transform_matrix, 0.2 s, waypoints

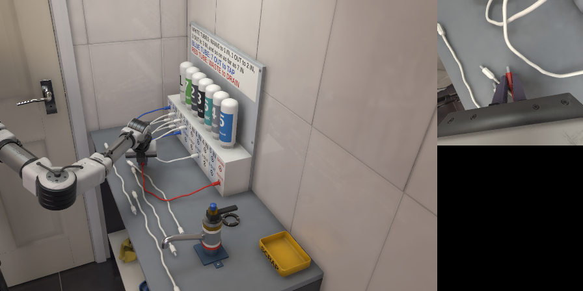R 726 21 30, 14 44 -89, 95 -31 0, 12. Base. Camera 421 -1169 856, 40 75 -52, 90 -44 5
matrix: 0.275 0.951 0.143 0.726 0.844 -0.310 0.439 0.021 0.461 0.000 -0.887 0.030; gripper: 0.012
base: 0.000 0.000 0.000

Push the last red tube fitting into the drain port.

matrix: 0.420 0.878 0.229 0.737 0.776 -0.478 0.412 0.000 0.471 0.004 -0.882 0.075; gripper: 0.000
